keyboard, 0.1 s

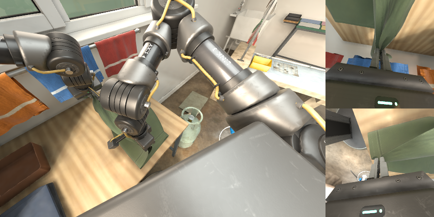R -83 462 162, 0 100 0, -73 0 68, 4. L -354 391 384, -36 85 39, -73 0 -69, 6. Base. Head -25 53. Camera 609, 0 79 61, 100 0 0

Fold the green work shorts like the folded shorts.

R> z2 L> x1
